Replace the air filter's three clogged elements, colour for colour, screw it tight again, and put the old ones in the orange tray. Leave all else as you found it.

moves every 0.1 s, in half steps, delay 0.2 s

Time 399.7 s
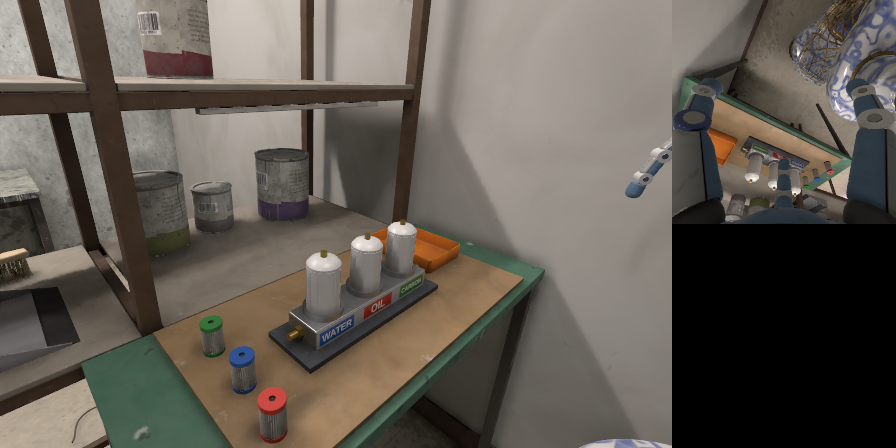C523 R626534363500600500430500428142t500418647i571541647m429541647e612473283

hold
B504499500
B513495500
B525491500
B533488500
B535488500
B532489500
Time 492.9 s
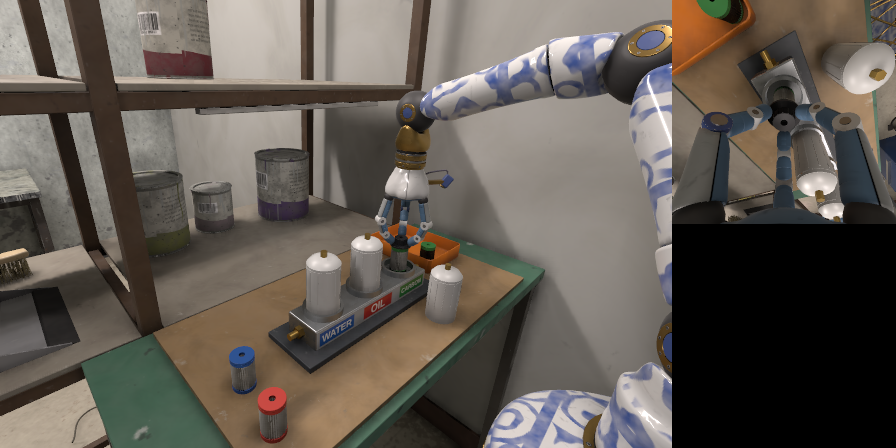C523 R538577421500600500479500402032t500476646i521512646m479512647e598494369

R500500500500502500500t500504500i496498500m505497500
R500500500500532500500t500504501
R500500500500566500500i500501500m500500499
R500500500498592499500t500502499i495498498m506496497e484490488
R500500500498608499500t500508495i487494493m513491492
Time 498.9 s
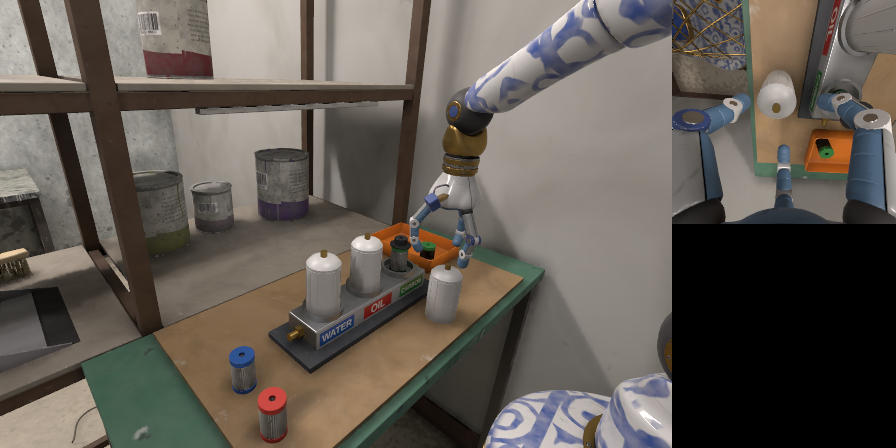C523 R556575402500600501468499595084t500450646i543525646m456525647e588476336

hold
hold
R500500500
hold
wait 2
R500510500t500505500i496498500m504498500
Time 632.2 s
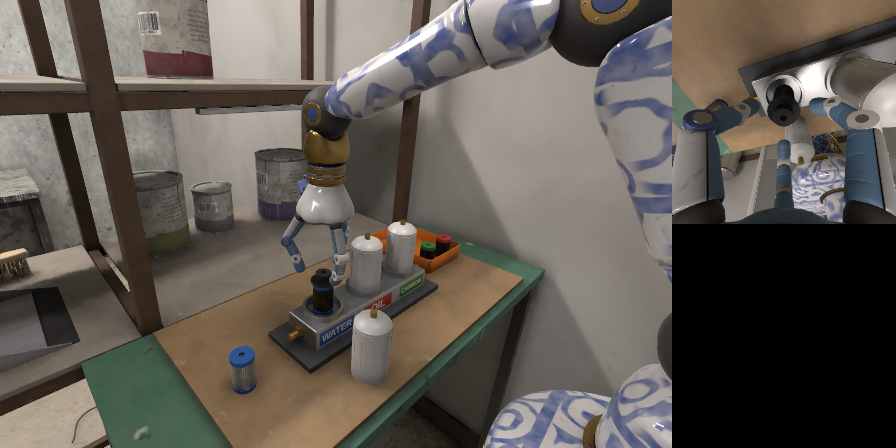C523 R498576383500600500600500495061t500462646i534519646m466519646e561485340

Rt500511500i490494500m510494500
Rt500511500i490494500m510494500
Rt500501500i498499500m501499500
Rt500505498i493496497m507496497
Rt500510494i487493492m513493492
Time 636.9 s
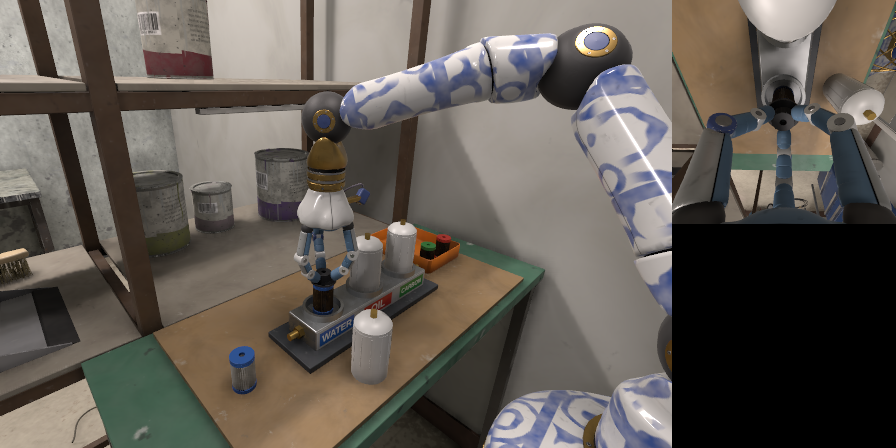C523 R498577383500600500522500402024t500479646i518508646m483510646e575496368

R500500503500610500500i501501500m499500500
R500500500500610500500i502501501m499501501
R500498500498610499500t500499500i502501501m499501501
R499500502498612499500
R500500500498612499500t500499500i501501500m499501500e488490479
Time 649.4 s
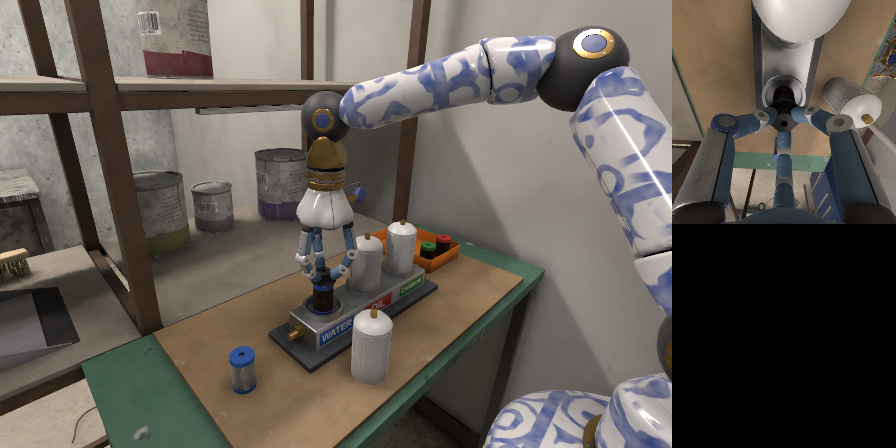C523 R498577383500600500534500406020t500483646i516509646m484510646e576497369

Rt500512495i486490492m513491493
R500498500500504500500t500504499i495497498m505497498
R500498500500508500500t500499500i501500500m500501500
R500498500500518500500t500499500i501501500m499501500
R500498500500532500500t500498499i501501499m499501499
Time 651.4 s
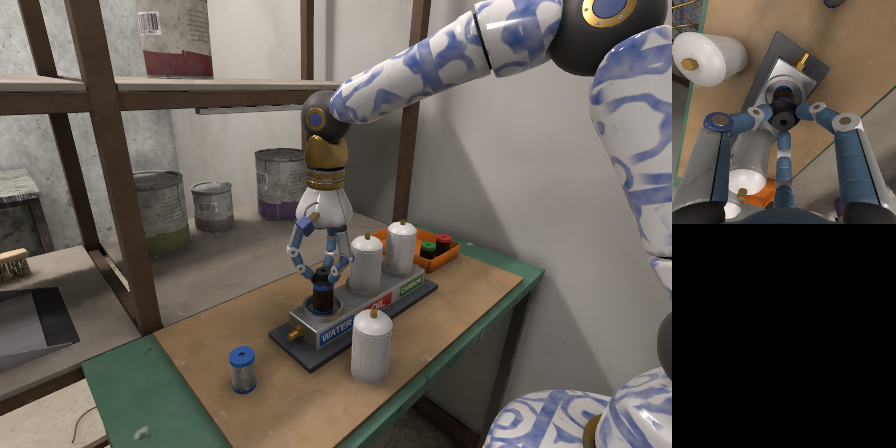C523 R498577383500600500439500579033t500476647i521512647m479512647e567487350

R500500500500618500500
R500500500498618499500
R502500501498620499500
R500500500501620498500
R501500498501620498500e492498487
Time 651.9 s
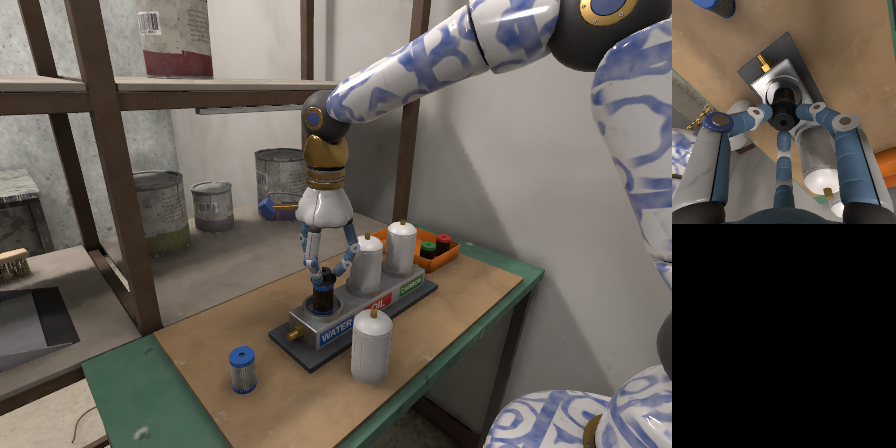C523 R498577383500600499544501590033t500476647i521512647m479512647e563486345

R500500500500618500500
R502500501500616500500
R500498500501610498500
R498498499500596500500
R500500500500558500500
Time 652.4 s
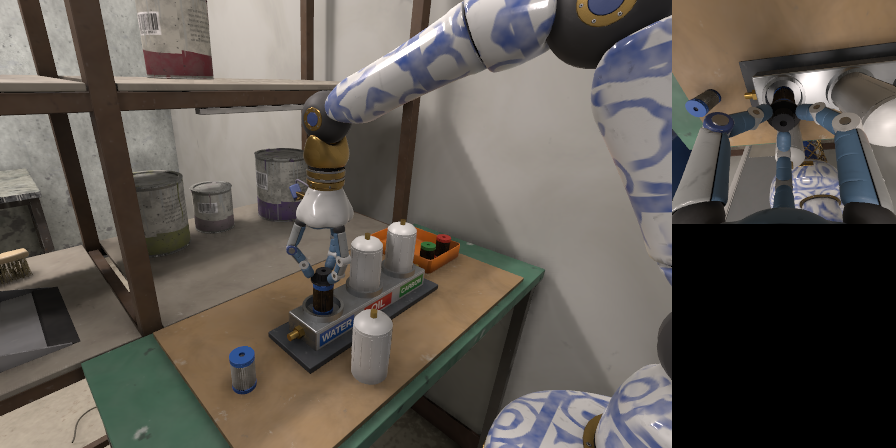C523 R498577383500600500599500512033t500476647i521512647m479512647e561485341

hold
hold
hold
R500498500500506500500t500505500i496498500m504498500
R500498500500514500500
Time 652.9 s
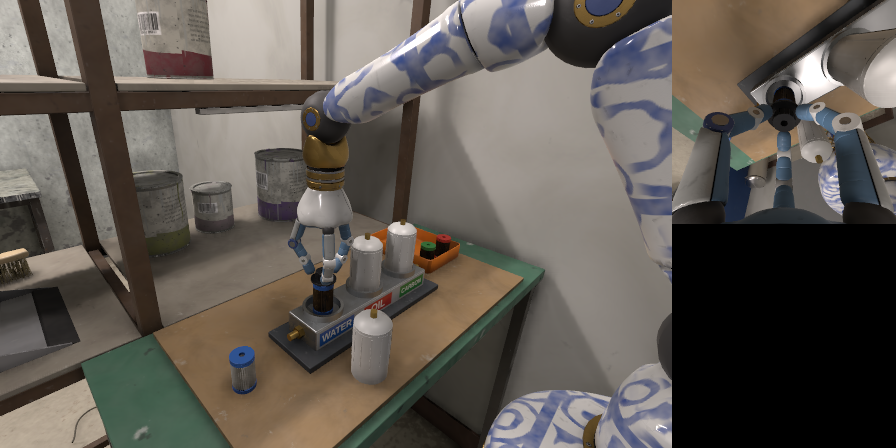C523 R498577383500600500594500467033t500476647i521512647m479512647e559485339

Rt500505500i496498500m504497500
R500500500500498500500t500505500i496497500m504497500
R500500500500468500500i496497500m500499500
R500500500500434500500t500503499i496497498m505497498
R500500500500406500500t500509495i488493493m513494493
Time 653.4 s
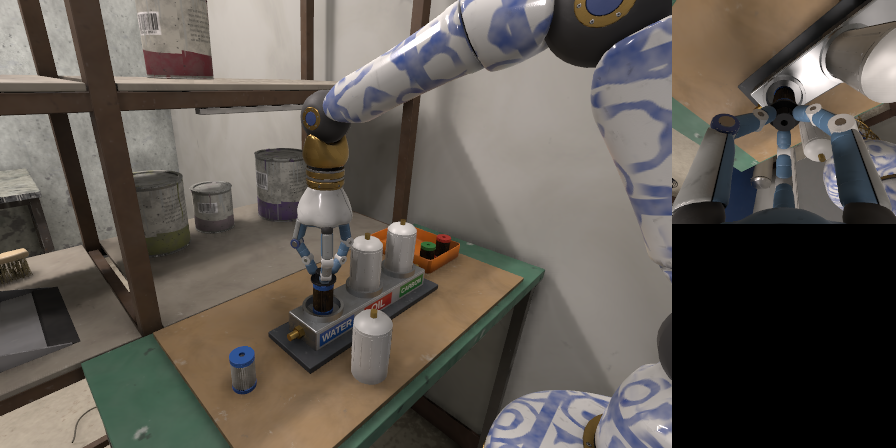C523 R498577383500600500594500465024t500482647i517510647m482510647e559485338

R500500500500388500500t500515492i482489488m521490488
R501500498500382500500t500516491i481488488m521490487
R501498498500382500500t500515492i482488489m521490488e516500522
R502498501499382502500
R502498501499382502500m520490489
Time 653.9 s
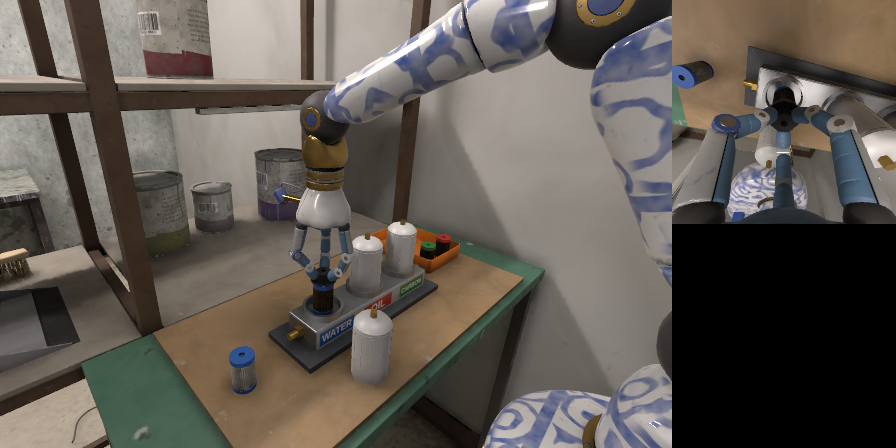C523 R498577383500600500583499556020t500483646i515510646m483509646e561485341

R502498501500382500500
R502498501500382500500
R502498501499382502500
R502498501499382502500
R502498501502382501500
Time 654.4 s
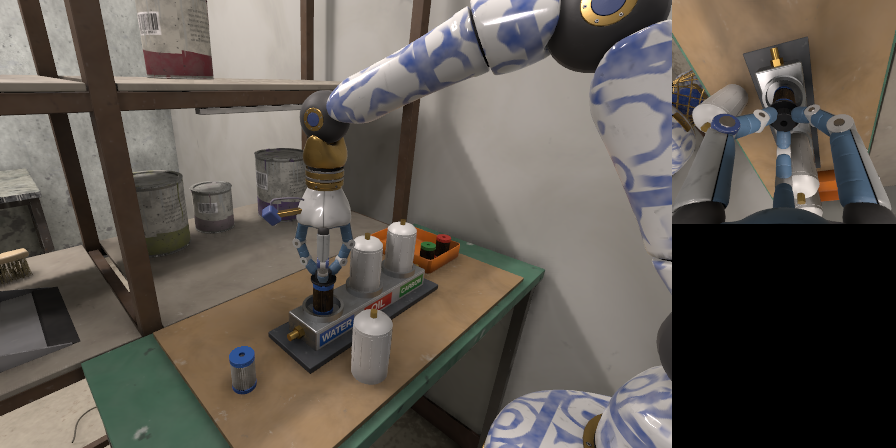C523 R498577383500600500499500600020t500483646i515509646m484509646e564486347

R500498500502382501500
R499496502500382500500e515510526
R500496503499382502500
R500496503499382502500
R500496500500382500500
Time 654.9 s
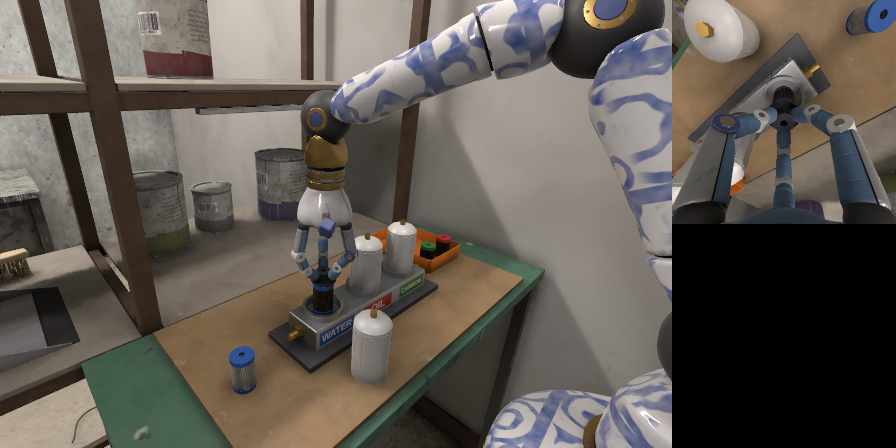C523 R498577383500600500406500533020t500483646i516509646m484509646e568487352

R499496502502382501500
R500496500500382503500e516514529
R500496500500382500500
R500498500500382500500
R498500499500382500500
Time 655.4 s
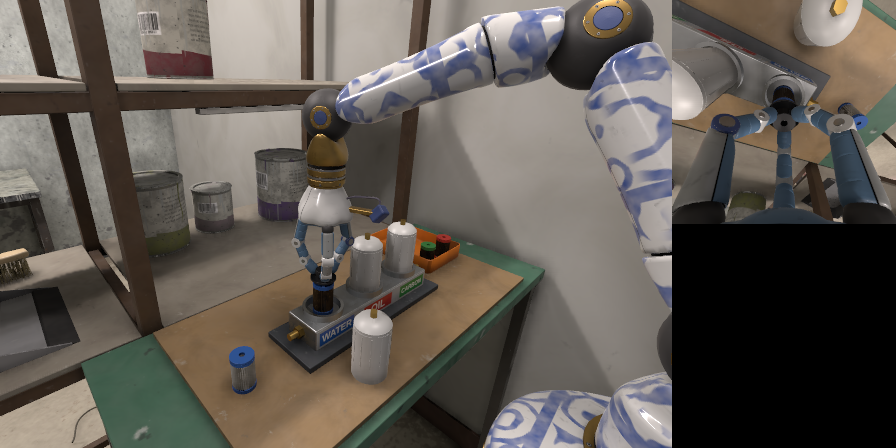C523 R498576383500600500428500431020t500483646i516509646m484510646e572490359

R500500500500384503500e515522533
R500500500500396503500
R500498500500418500500
R501498498500454500500
R500500500500484500500m518489490
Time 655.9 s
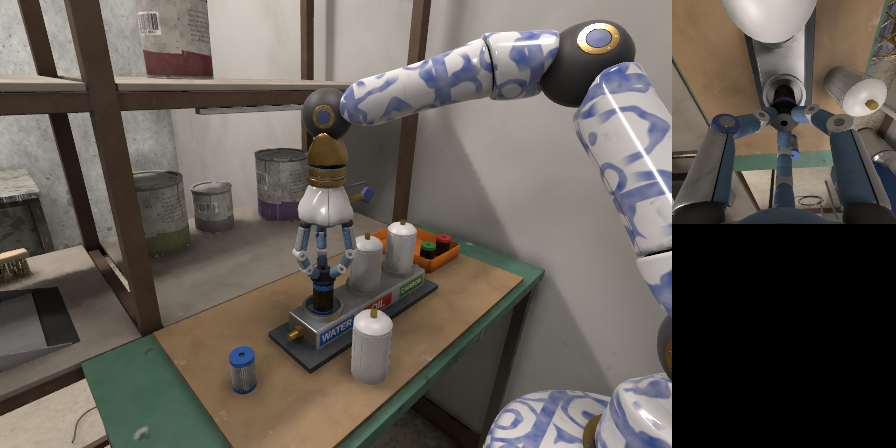C523 R498576383500600500515500401020t500483646i516509646m484510646e576495367

hold
R500500500500500500500
hold
R500496500
R498484499
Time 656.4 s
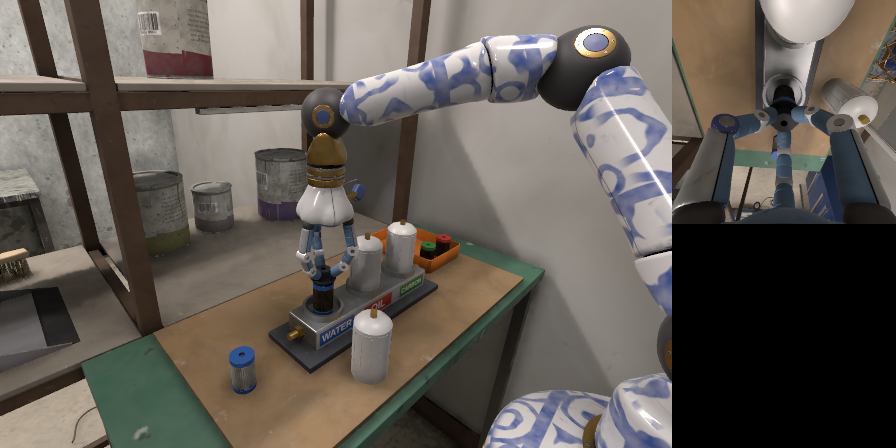C523 R498576383500600500536500407020t500483646i516509646m484509646e576497368

R499472502
R489470512500504500500
R478478523500506500500
R463506537500508500500
R453534547500512500500
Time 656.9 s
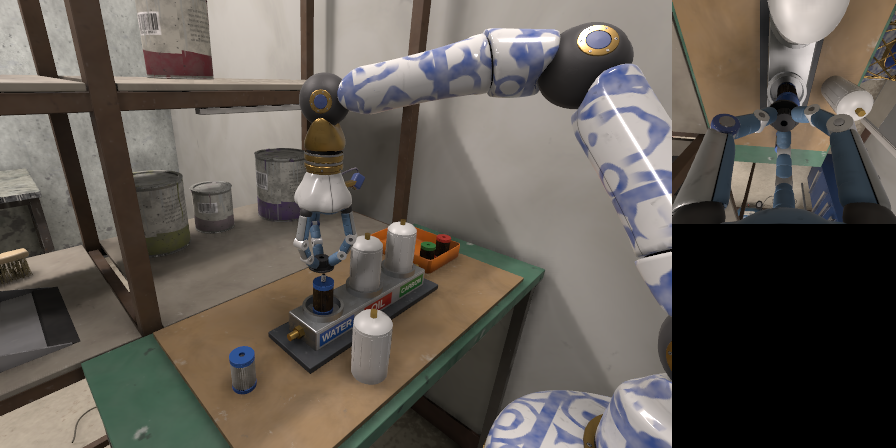C523 R496571385500600500534500406020t500483646i516509646m484509646e575496368

R448558554500512500500
R449574552502512501500
R453584550502514501500
R455588548502514501500e448576524
R466588537502510501500
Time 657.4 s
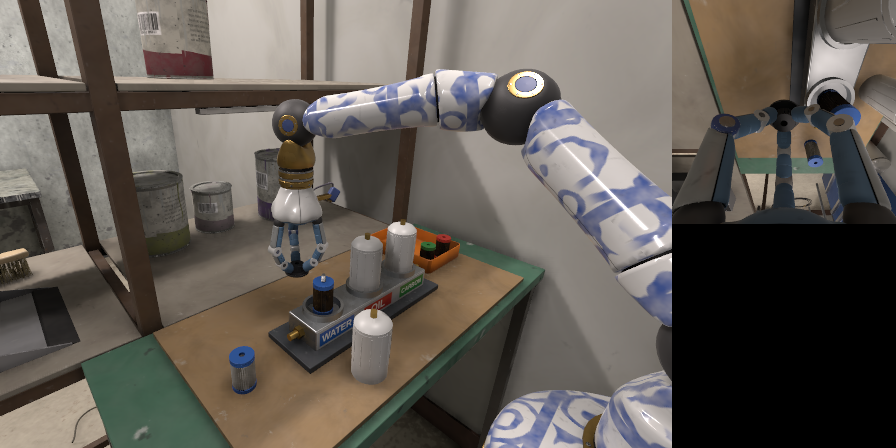C523 R484583398500600499524499403020t500483646i516509646m484509646e562509374

R478586523502508501500
R490568510
R496550502
R500530500
R500516500502500501500
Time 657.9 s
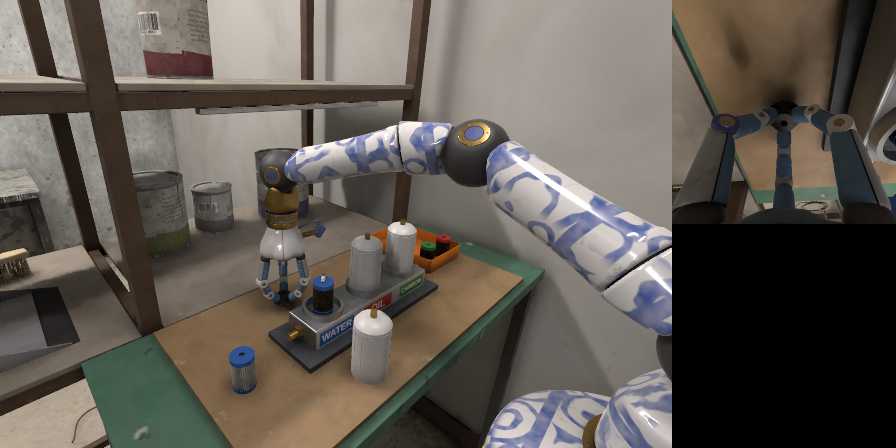C523 R477604405501600499517499401020t500483646i516509646m484509646e552525378

hold
hold
R500500500
hold
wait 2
R500500500
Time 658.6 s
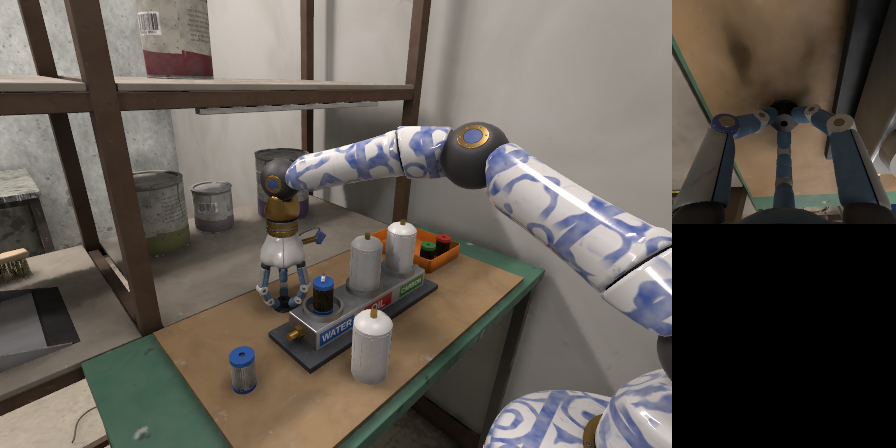C523 R477607405500600500517500401020t500483646i516509646m484509646e552526378

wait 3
Rt500514494m518489490
R500502500500496500500t500507497i491495496m509495496
R500506500500494500500t500499500i500500501m500500501
Ri501500500m499501500
R500504500t500498500i502501500m499501500
R500500500i502501499m499501499
R500496500t500497500i503501500m497502500
R500484500t500490500i508504500m491505500
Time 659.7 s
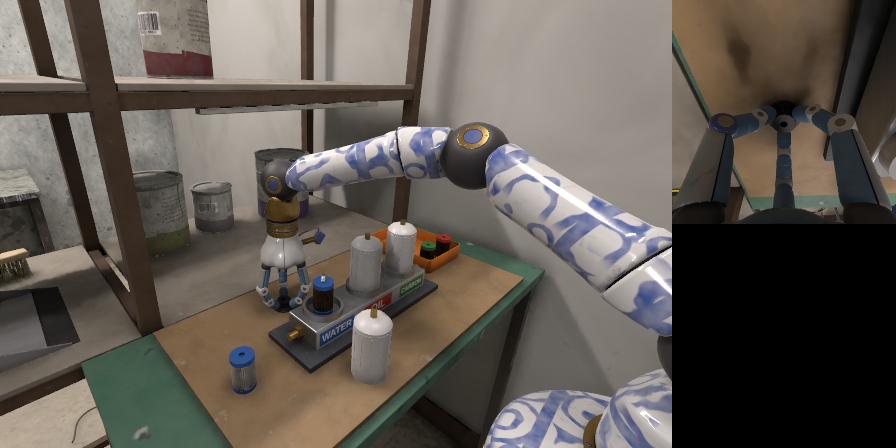C523 R477607405500600500519500402024t500481646i517510646m482510646e552526379

R501472498t500486500i511506500m489506500
R505452494i509506500m491505500
R511434488
R520418480
R529412474
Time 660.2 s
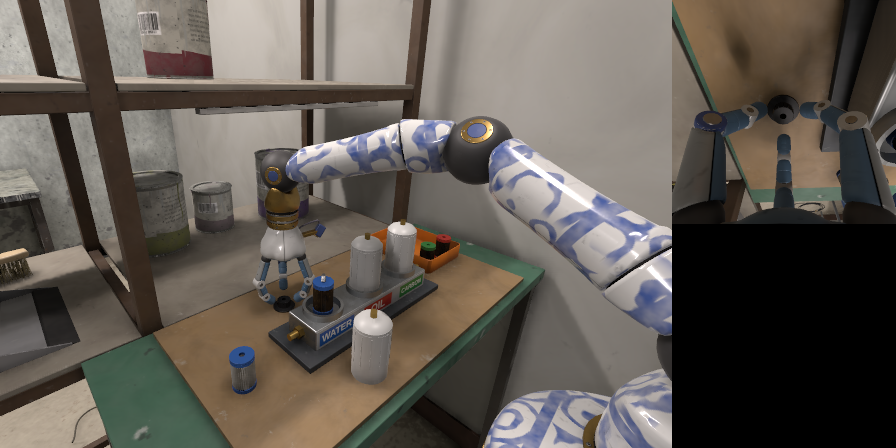C523 R478601404500600500519500402047t500468646i527515646m473516646e553523378

R532412466
R534418463
R541432458498498499500e546448482
R546450454
R547474453
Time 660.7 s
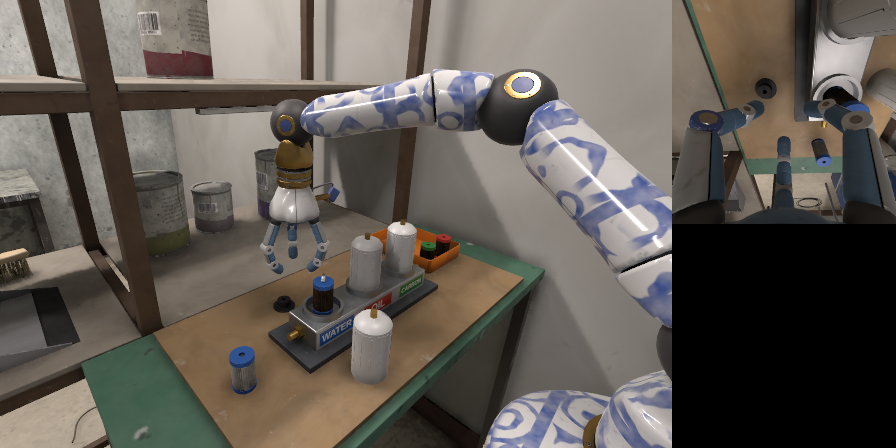C523 R485579397500600500519500402052t500466646i529517646m471517646e562507372

R547492450
R537504460
R525510476
R511508488
hold
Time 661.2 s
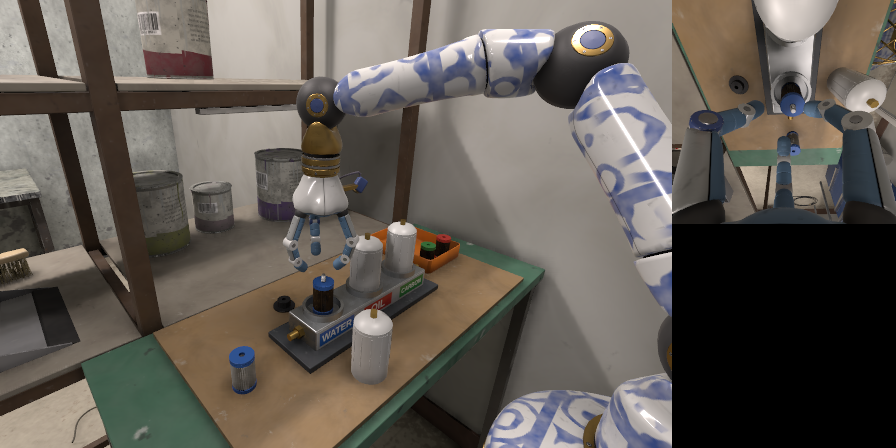C523 R497573385500600500520500402052t500466646i529517646m471517646e574495367

R501500498500500500500
R500500500
R500502500t500502500i499499500m502499500
R500512500t500504500i497498500m504498500
R500524500
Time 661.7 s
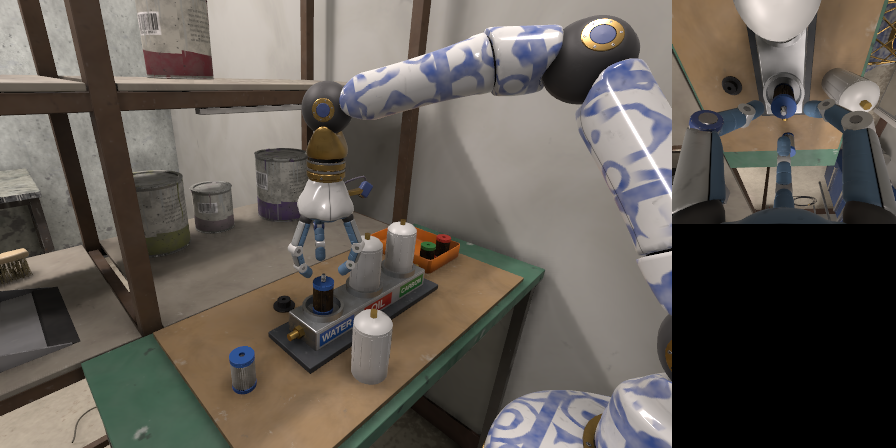C523 R498574383500600500520500402052t500466646i529517646m471517646e576494366

R500538500t500504500i497498500m504498500
R500544500t500504500i497498500m504498500
R502538501i497498500m504498500
R500526500t500504500i497498500m504498500
R500512500t500504500i497498500m504498500
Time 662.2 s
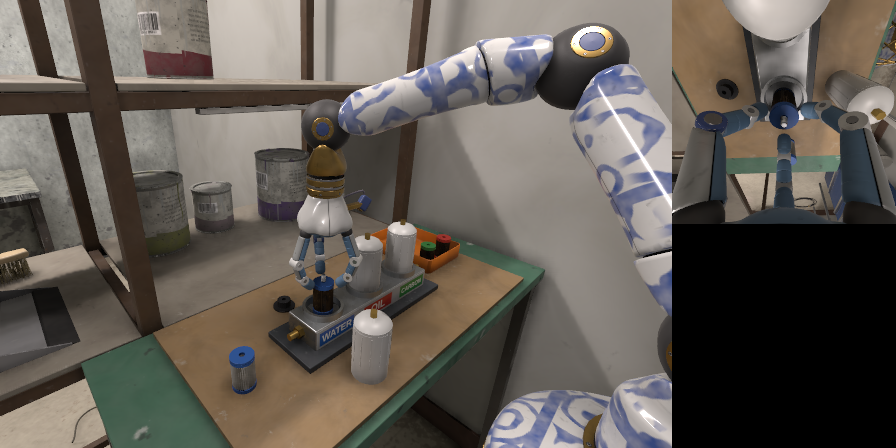C523 R498581383500600500520500402042t500471646i526515646m475514646e574497368

Ri497498500m504498500
Rt500504500i497498500m504497500
Ri497498500m501499500
Rt500499501i497498501m499500500
Rt500502499i496498499m505497498
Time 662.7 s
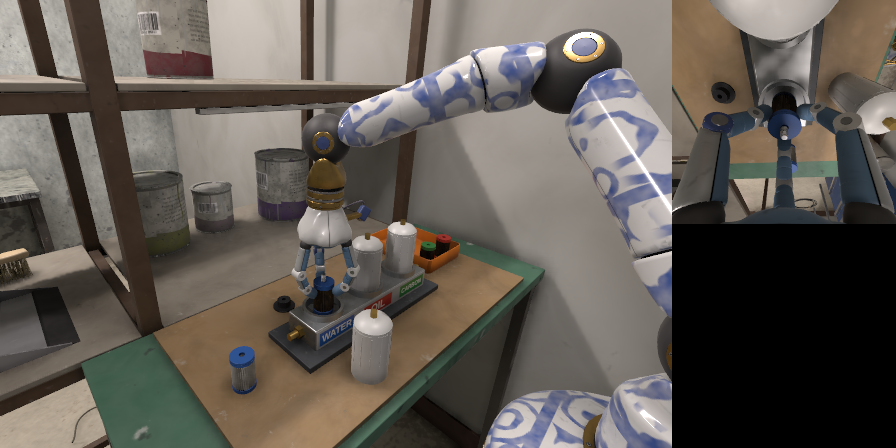C523 R498585383500600500520500402032t500477646i521512646m480512647e574497369

Rt500507497i492495496m511493495
Rt500506497i494496496m509495496
Rt500507497i492495496m510494496
hold
hold
Rm509495496
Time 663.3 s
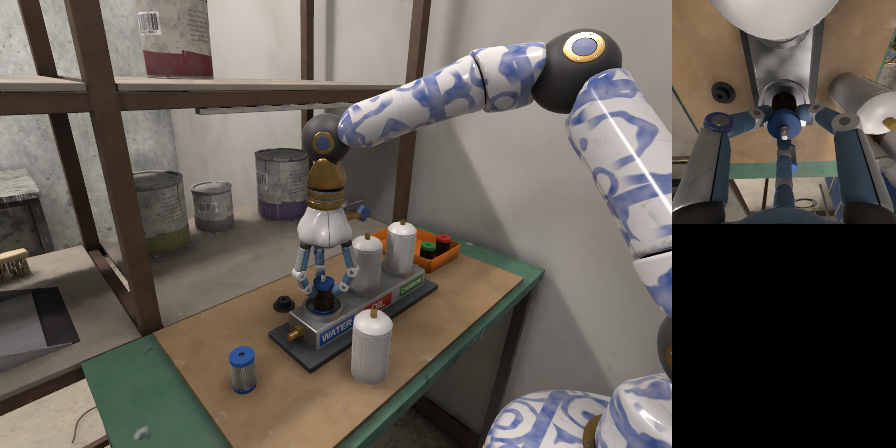C523 R498585383500600500520500402030t500477646i520511646m481511646e574497369

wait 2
R502484501
R502468501
R500448500
R501430498t500507498i490494496m511494495e509484487
R500428500500504500500t500508497i489494495m512493494
R502428504498510499500t500509497i487493494m513493494
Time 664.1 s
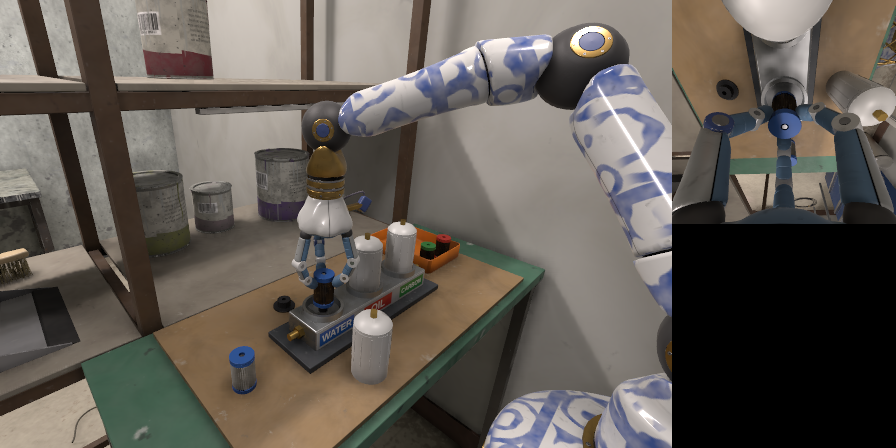C523 R498579383500600500520500402029t500478646i520512646m481511646e575495367

R514432518498520499500t500509496
R527438537500530500500
R542446558501534498500
R551454572500536497500
R557466581498538499500
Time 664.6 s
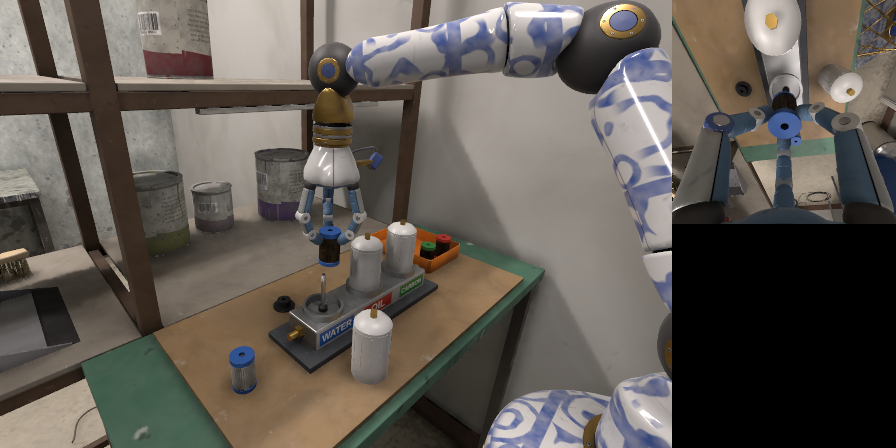C523 R501560387499600500505500400029t500478646i520511646m481511646e578491363

R560476584500538500500
R563490586501538498500t500507497i489494495m511494495
R563500586501536498500t500506498i490495496m509495496e519516524
R561506587500536500500i491496496
R563510586500538500500t500506498m509496496
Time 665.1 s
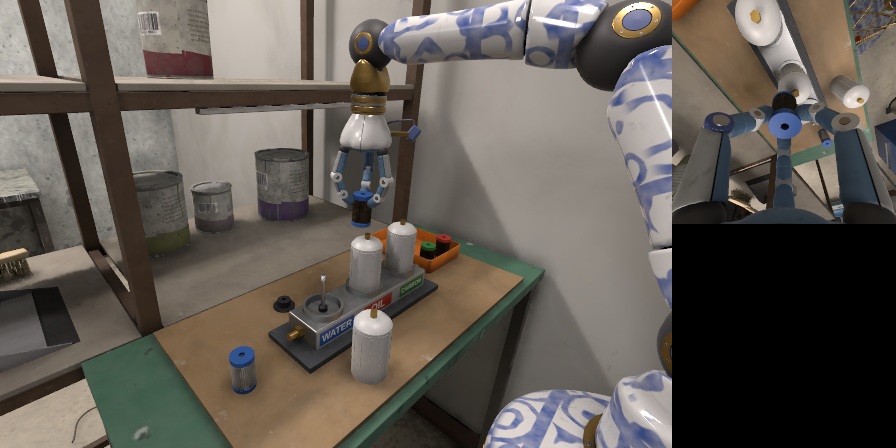C523 R516552408500600500471500404029t500478646i520511646m481511646e584491364

R560514584501538498500i490495496
R557518581501538498500t500508497i489494495m511495495
R554534575501536498500t500509496i487493494m512494494
R552550571501536498500t500508497i489494495m511494495
R549560568501538498500t500509497i487494495m512494495
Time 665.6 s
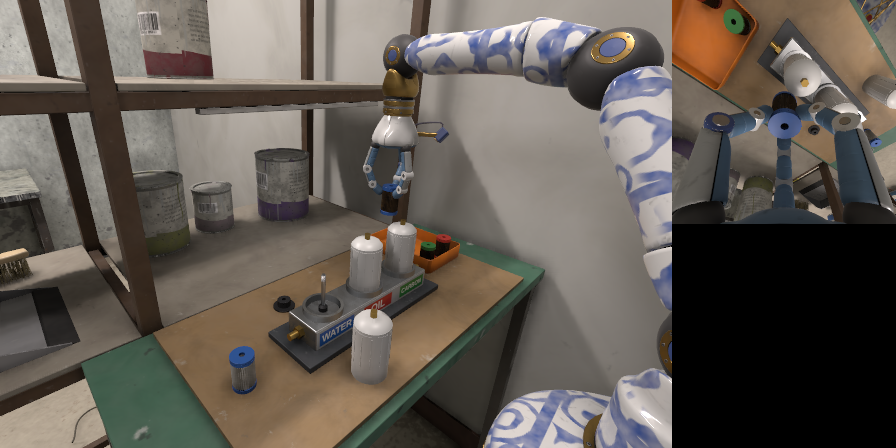C523 R533555431500600499440499420029t500478646i520512646m481511646e587497372

R548564567503538500500i487493494
R548566567503538500500
R545560563502536501500t500509496m513493494
R538550553500532500500
R529538538501528498500
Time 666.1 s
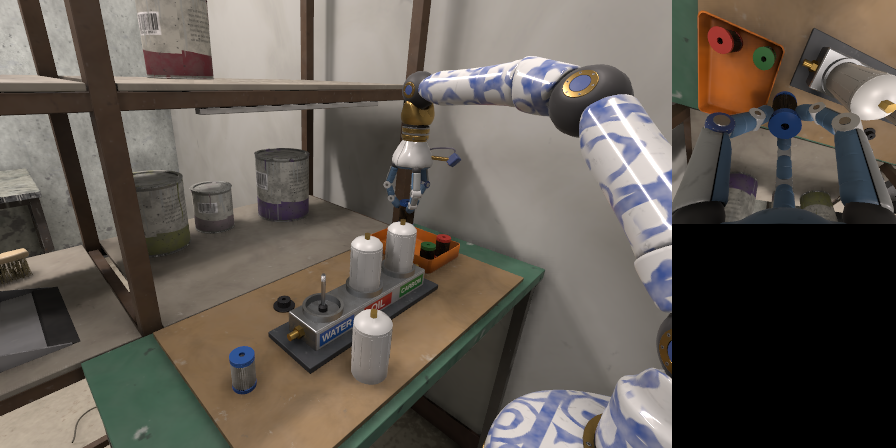C523 R545569448500600499418500443029t500478646i520512646m481511646e589508381

R515524523501518498500
R508512513503508500500t500505498i491495496m509496497
R504504505
hold
R500498500500500500500
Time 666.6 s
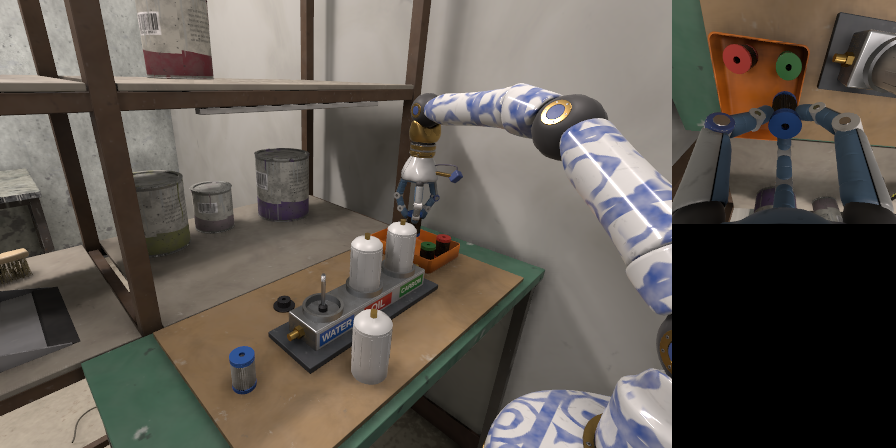C523 R553580459500600500406500465029t500478646i520512646m481511646e588516386

hold
hold
R496514499
R493532502
R494556501e507520510
R497570500e513522512
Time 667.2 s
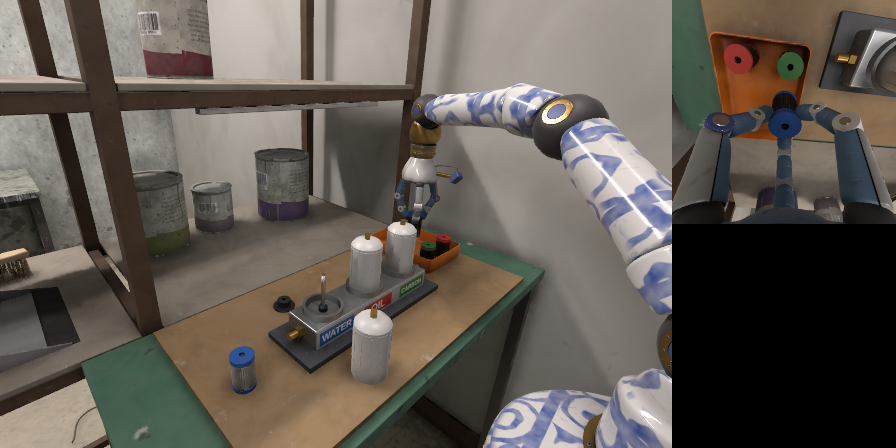C523 R553581459500600500406500465029t500478646i521512646m481511647e588516386

R500562500
R500548500t500507497i489495495m510495495
R501528498t500508497i487494494m512494494
R501514498t500507497i489495495m510495495
R500506500t500505498i490496496m509496496
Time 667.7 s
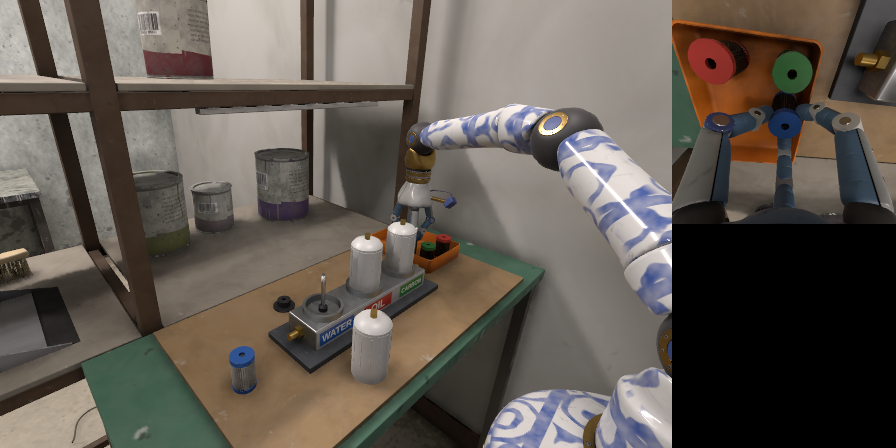C523 R552596460500600500406500465029t500478646i521512646m481511647e590521389

Rt500506498i489495496m510495496
Rt500507497i487494495m512494495
Rt500508497i486493494m513493494
R500500500
hold
hold
hold
R500500500
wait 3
Rm512494495
R500502500500498500500t500504499i493497498m506497498
R500504500500494500500t500499500i500500501m500500501
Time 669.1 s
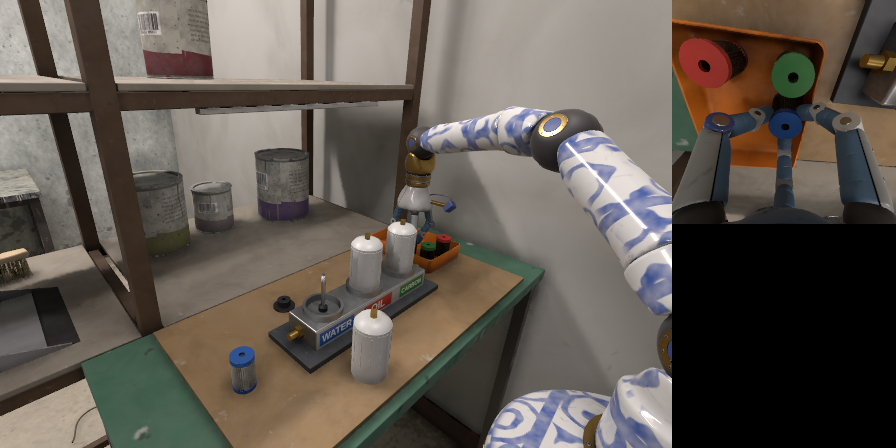C523 R552597460500600500406500465029t500478645i520512646m482511646e590521389

Ri501500500m499500500
Rt500498500i502501500m499501500
R500500500t500498500i502501499m498501499
R500494500t500497500i503501500m497502500
R500482500t500491500i508504500m491506500
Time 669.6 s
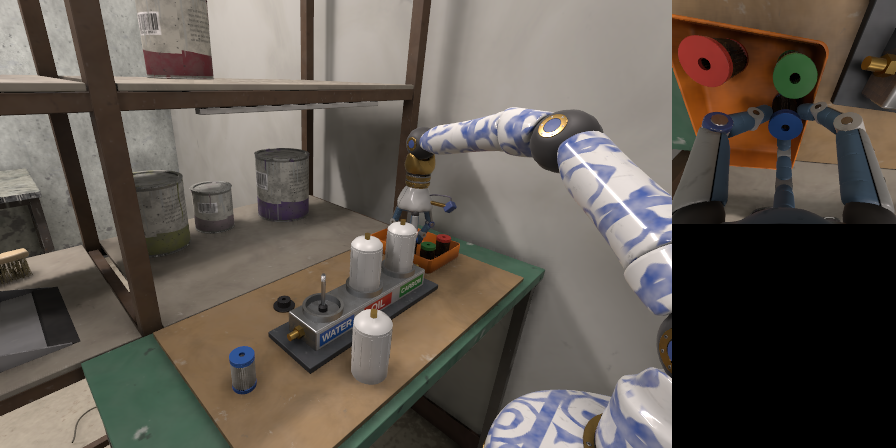C523 R552598460500600500407500462033t500476646i522513646m480512647e590522389

R498468499500498500500t500490500m490506500
R493446490500490500500
R485430479500482500500t500495500m496502500
R474422464500476500500t500498501
R461422452500470500500
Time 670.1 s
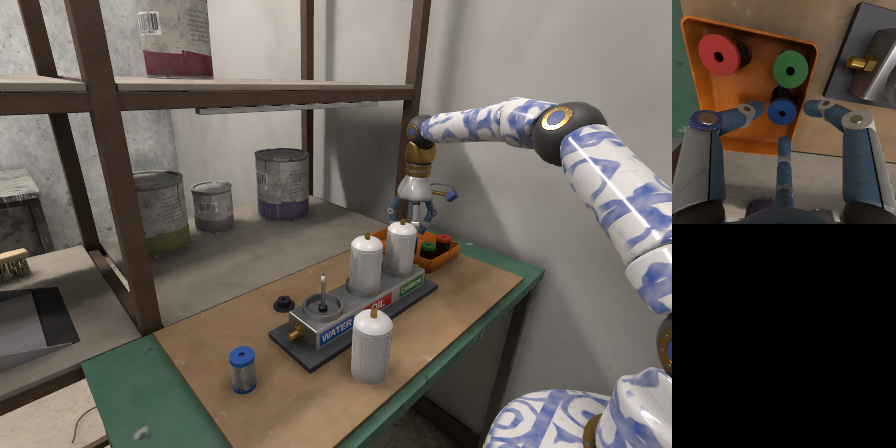C523 R551589458500600500409500458053t500466646i530517646m470518646e590519388

R455424442500466500500i501501500
R453428438497464500500
R452432437497464500500
R447440434498466499500
R444458427500466500500e493468472
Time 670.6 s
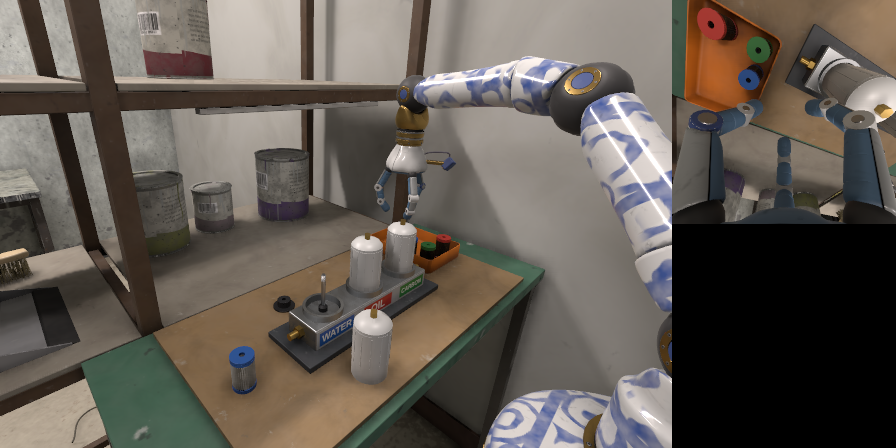C523 R540569444500600500426500433055t500464647i531518646m469518646e589506379

R441476422499466502500e496474475
R439490421497466500500e492478477
R436498418498466499500e487480478
R436500415500466500500
R437500417499466502500
